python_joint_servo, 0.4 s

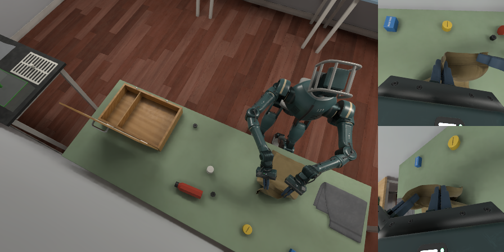R joints 96 23 -84 58 -92 51 39, 725 -88 967, 63 42 -65, 12 -88 -45, 4. L joints 96 10 -83 55 67 -60 -150, 721 23 965, 68 -21 -70, -32 -95 -3, 4. Torso joints 244. Base. Camera 1057 -434 2235, -36 -19 -91, -44 90 -1
right.servo_j([1.671, 0.399, -1.461, 1.014, -1.604, 0.886, 0.683])
right.gripper.move(0.004)
left.servo_j([1.681, 0.171, -1.444, 0.953, 1.175, -1.053, -2.620])
left.gripper.move(0.004)
torso.move(0.244)
base.move(0.000, 0.000, 0.000)

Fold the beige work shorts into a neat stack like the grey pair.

right.servo_j([1.667, 0.392, -1.458, 1.000, -1.597, 0.887, 0.674])
right.gripper.move(0.000)
left.servo_j([1.677, 0.169, -1.446, 0.950, 1.170, -1.049, -2.619])
left.gripper.move(0.000)
